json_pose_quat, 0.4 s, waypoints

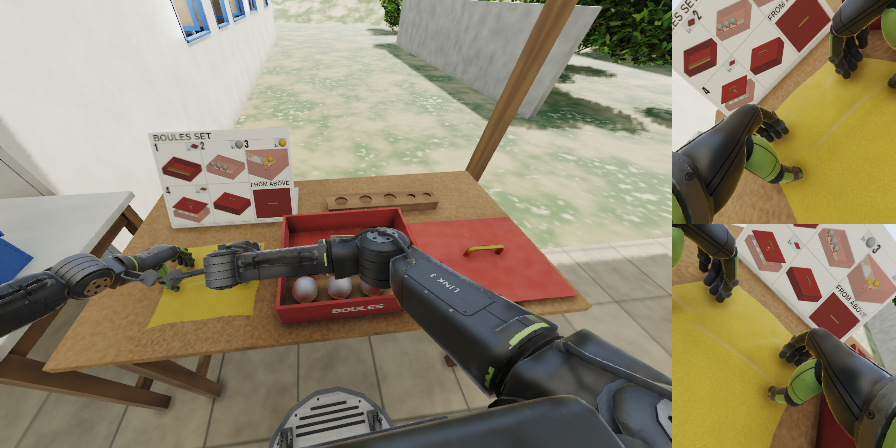R 481 188 19, 10 2 -99, 99 10 10, 48, tips 16 13 125, 21 76 126, 4 76 125, -13 77 121, -28 78 110. L 494 355 19, 8 -5 -100, -96 28 -9, 55, tips 16 -6 125, 21 -76 126, 4 -76 125, -12 -77 122, -28 -79 110. Base. Head -9 46. Camera 99 -10 561, 69 -11 -72, -16 -99 0
{"right": {"position": [0.481, 0.188, 0.019], "rotation": [0.031, 0.669, 0.741, 0.041], "gripper": 0.048, "thumb": [0.016, 0.013, 0.125], "index": [0.021, 0.076, 0.126], "middle": [0.004, 0.076, 0.125], "ring": [-0.013, 0.077, 0.121], "little": [-0.028, 0.078, 0.110]}, "left": {"position": [0.494, 0.355, 0.019], "rotation": [0.019, -0.600, 0.798, -0.044], "gripper": 0.055, "thumb": [0.016, -0.006, 0.125], "index": [0.021, -0.076, 0.126], "middle": [0.004, -0.076, 0.125], "ring": [-0.012, -0.077, 0.122], "little": [-0.028, -0.079, 0.110]}, "base": [0.000, 0.000, 0.000], "head": [-0.158, 0.804]}

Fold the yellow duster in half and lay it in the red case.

{"right": {"position": [0.483, 0.186, 0.015], "rotation": [-0.004, 0.670, 0.742, -0.001], "gripper": 0.036, "thumb": [0.015, 0.016, 0.125], "index": [0.021, 0.064, 0.125], "middle": [0.004, 0.067, 0.125], "ring": [-0.013, 0.068, 0.121], "little": [-0.028, 0.072, 0.110]}, "left": {"position": [0.497, 0.357, 0.014], "rotation": [-0.012, -0.602, 0.799, -0.003], "gripper": 0.048, "thumb": [0.015, -0.003, 0.125], "index": [0.021, -0.065, 0.126], "middle": [0.004, -0.067, 0.125], "ring": [-0.012, -0.068, 0.122], "little": [-0.028, -0.073, 0.109]}, "base": [0.000, 0.000, -0.001]}
